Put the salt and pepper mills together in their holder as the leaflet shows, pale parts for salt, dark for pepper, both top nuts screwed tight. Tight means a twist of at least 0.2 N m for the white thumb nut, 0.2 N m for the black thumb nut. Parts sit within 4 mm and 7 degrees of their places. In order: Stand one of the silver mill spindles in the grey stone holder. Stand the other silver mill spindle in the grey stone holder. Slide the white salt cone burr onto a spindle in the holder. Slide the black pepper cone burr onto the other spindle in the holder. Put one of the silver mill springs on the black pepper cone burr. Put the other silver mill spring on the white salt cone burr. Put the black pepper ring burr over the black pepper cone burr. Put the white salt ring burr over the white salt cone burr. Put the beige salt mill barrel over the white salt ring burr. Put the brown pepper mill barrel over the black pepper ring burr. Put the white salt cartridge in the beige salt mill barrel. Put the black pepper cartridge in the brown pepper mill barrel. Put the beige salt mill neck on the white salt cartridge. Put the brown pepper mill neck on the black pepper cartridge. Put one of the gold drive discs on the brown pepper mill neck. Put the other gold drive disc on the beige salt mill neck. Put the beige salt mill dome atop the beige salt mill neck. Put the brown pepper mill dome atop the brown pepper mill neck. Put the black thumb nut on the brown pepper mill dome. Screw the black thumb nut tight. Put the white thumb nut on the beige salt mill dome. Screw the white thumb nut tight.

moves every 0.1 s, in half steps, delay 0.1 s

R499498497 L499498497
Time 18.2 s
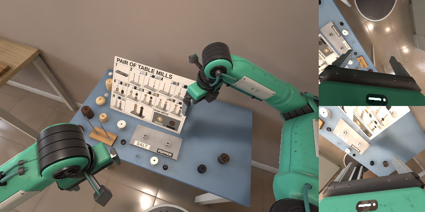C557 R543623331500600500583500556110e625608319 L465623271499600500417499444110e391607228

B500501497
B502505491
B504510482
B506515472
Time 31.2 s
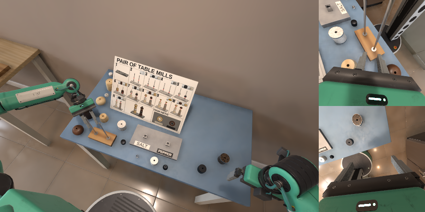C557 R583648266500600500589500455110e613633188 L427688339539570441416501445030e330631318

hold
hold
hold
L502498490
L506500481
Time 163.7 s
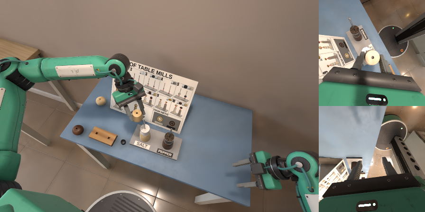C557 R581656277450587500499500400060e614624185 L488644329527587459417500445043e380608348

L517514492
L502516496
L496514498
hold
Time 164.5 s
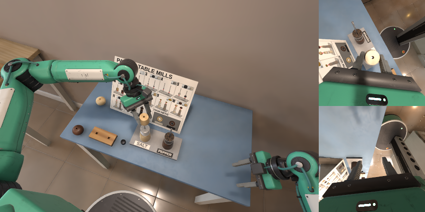C557 R581656277450587501499500400060e614624185 L494649328527587459417500444043e385610349

L498510499
L496526498
L496548498e502522501
L496566498e500528500
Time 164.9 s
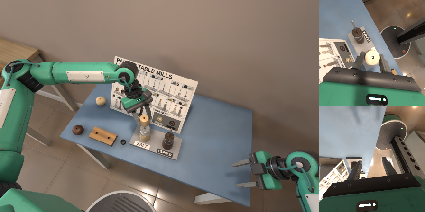C557 R581656277450587501499500400060e614624185 L494652328527587459417500445043e385611349

L498568499e500528500
L498560499
L498538499
L496524498
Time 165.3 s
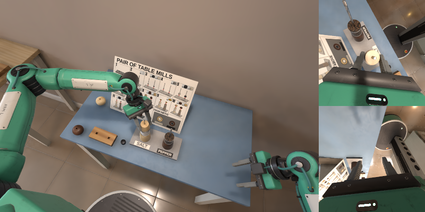C557 R581656277450587501499500400060e614624185 L494667328527587459417500445043e384618349

L496510498
hold
L498500499500500500500
hold
L498500499500500500516
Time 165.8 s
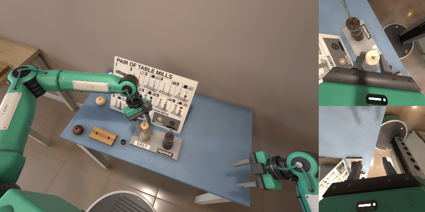C557 R581656277450587501499500400060e614624185 L494668327528587458417500445043e384619349

hold
L498500499
hold
L496498500
L489494510
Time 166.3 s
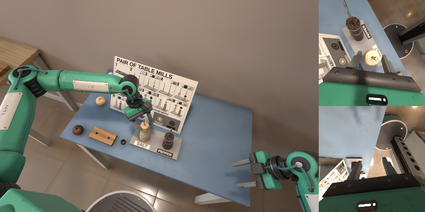C557 R581656277450587500499500400060e614624185 L494668328527587458417500445059e384619349

L480488526
L463482549500498500500
L446478568500494500509
L428478573500484500500
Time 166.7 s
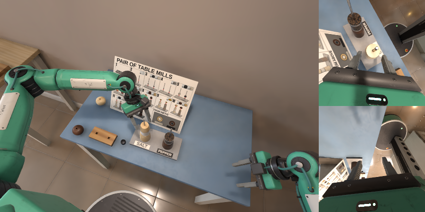C557 R581656277450587501499500400060e614624185 L490666333528587459417500444059e381618349

L416484570500474500500e419490475
L412486566500468500500e413486470
L412488566500468500500
L413488567500468500500
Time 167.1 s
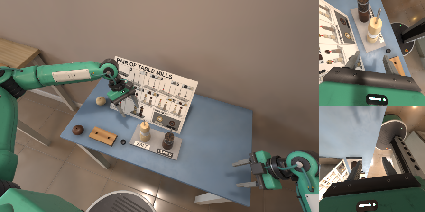C557 R581656277450587501499500400060e614624185 L474663348534587463427500431068e364616343

L415486567500468500500
L413490567502466501500
L414492569502466501500e444492464
L422496577500466500500
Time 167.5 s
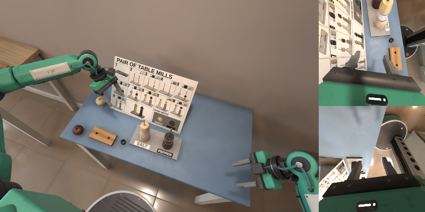C557 R581656277450587501499500400060e614625185 L456660362542586473446500416068e349616335

L429504585500464500500
L440514591499464502500
L452520597499464502500
L468528602500464500500
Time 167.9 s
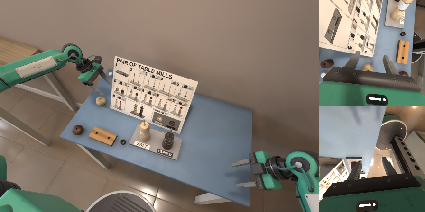C557 R581656277450587500499500400060e614624185 L441661380548586484468500405068e341615330

L480536603502466501500
L496542603502468501500e543508530
L508546600502470501500
L520550599502472501500
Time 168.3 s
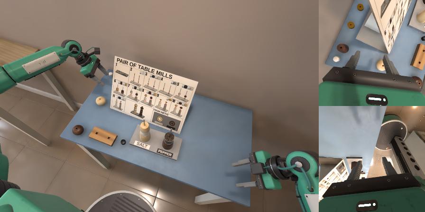C557 R581656277450587500499500400060e614624185 L437669401550587495492499400068e346618333

L527554593502474501500
L533554589502476501500
L534550581502480501500
L530538560502486501500
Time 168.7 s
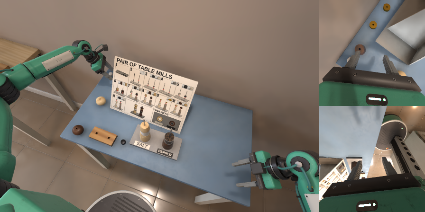C557 R581656277450587500499500400060e614624185 L441679421550587505511499401068e360622341

L520524538503490499500
L510508517
L503502503
hold
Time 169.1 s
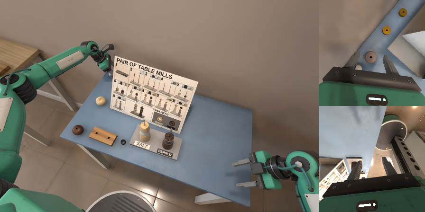C557 R581656277450587500499500400060e614624185 L445685431549586509519499402068e371625345

hold
L501498498
hold
hold
L501496498
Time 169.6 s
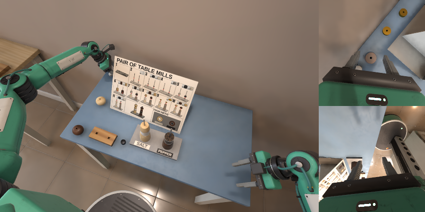C557 R581656277450587500499500400060e614624185 L446685431549586509519500402068e371625345

hold
hold
hold
L499510497
L499524497
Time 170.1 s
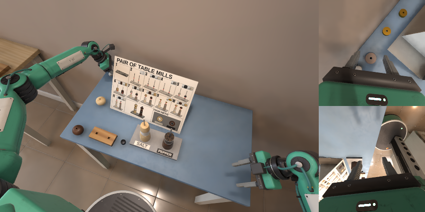C557 R581656277450587500499500400060e614624185 L446685431549586509519500402068e371625345

L498540499
L498548499
L499544497
L499528497
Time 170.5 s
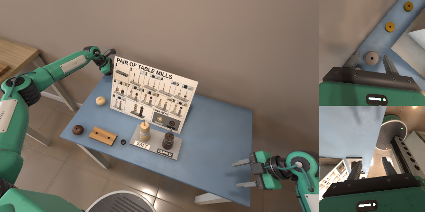C557 R581656277450587500499500400060e614624185 L446695431549586509518500402068e373630345

L498512499
hold
L499498497
L499498497500500500462
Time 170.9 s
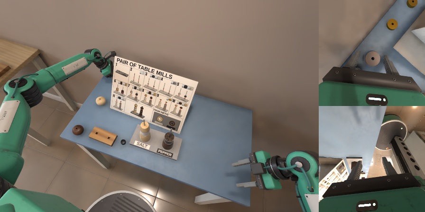C557 R581656277450587500499500400060e614624185 L446697431549586509519500402068e373631345

hold
hold
hold
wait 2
L499480497
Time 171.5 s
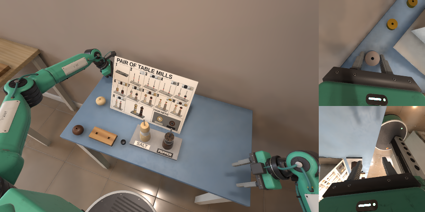C557 R581656277450587500499500400060e614624185 L446697431549586509519500402045e373631345

L499462493
L490438474500506504500e472462494
L482426448499512508500e455454489
L471420428498518510500e439452479
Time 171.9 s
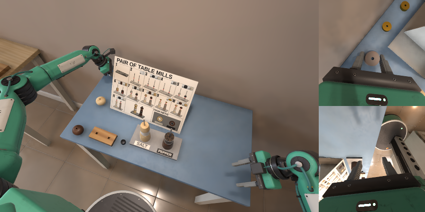C557 R581656277450587500499500400060e614624185 L444686426547588508515501401045e366624344

L468426414498522510500
L471428408499524508500
L479428405499524508500
L489430403498526504500
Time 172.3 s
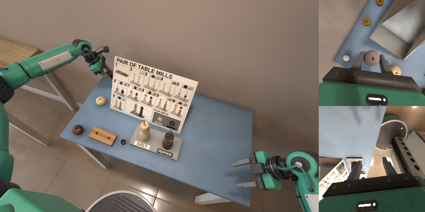C557 R581656277450587500499500400060e614624185 L439674411543590501501501400045e356618339

L502432402498528499500
L516440406498528495500
L523446414497528492500
L522462435497522492500
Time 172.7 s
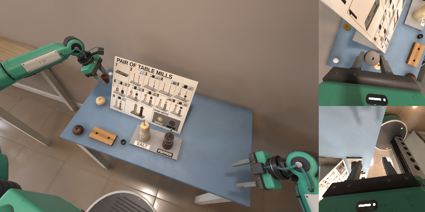C557 R581656277450587500499500400060e614624185 L440661391543590493483501402045e346614333

L520474456496514494500e502494501
L528478456496516494500e508494506
L543472443497520492500e510494507
L561470427497526492500e520492513
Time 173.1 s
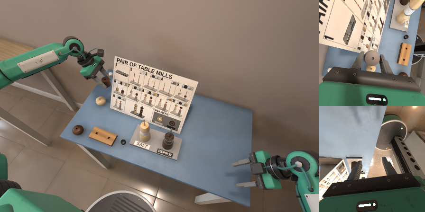C557 R581656277450587500499500400060e614624185 L446655381546588485470499405045e345613332

L574470421499530493500
L583474423498532495500
L586478425497532497500
L589482428497530497500
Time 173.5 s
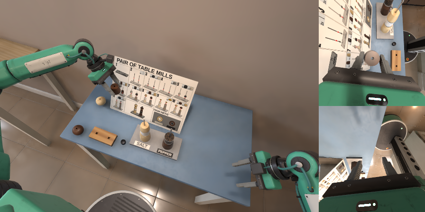C557 R581656277450587500499500400060e614624185 L461650365545586474451500413045e351611336

L590482431499528497500
L590486431500528500500e587490536
L591488433500530500500e590490534
L592488436500530500500e598492531
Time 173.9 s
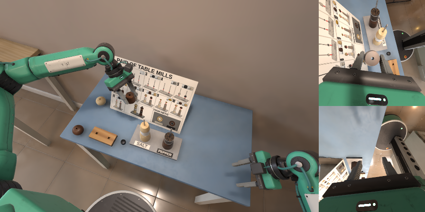C557 R581656277450587500499500400060e614624185 L481647351539585465434499425045e366610344

L593490439502528501500e602494526
L593490439503528499500e611494521
L593490439503528499500e612492515
L588492441502526501500e612496508
